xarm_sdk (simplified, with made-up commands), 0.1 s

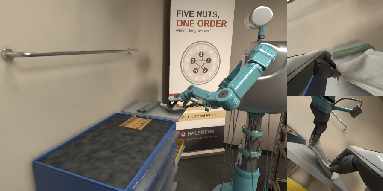R 470 41 997, 74 -3 -68, 67 -7 74, 0, tips 14 44 125, 23 51 126, 7 52 127. L 545 153 1018, 31 -35 -88, -93 -29 -21, 0, tips 16 -44 125, 22 -51 126, 3 -43 124. Base. Camera 181 1424 1439, 40 -88 -24, -91 -42 -1
right.set_servo_cartesian([470.1, 40.7, 997.0, 132.7, -1.6, 86.2])
right.set_gripper_position(0)
right.move_thumb(14.4, 43.8, 125.0)
right.move_index(22.5, 51.2, 126.0)
right.move_middle(7.0, 52.0, 126.7)
left.set_servo_cartesian([545.0, 153.3, 1018.2, -166.4, -24.7, -78.5])
left.set_gripper_position(0)
left.move_thumb(15.5, -43.6, 125.4)
left.move_index(22.3, -51.3, 126.0)
left.move_middle(3.3, -43.4, 123.8)
base.move(0.0, 0.0, 0.0)

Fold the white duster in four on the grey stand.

right.set_servo_cartesian([476.6, 30.6, 1018.3, 135.8, -3.5, 88.6])
right.move_thumb(18.4, 73.4, 111.5)
right.move_index(18.4, 29.9, 115.5)
right.move_middle(4.8, 40.7, 120.6)
left.set_servo_cartesian([542.7, 153.9, 1034.8, -166.9, -21.5, -79.3])
left.move_thumb(18.4, -74.8, 111.2)
left.move_index(18.3, -29.2, 115.6)
left.move_middle(4.9, -38.0, 120.9)
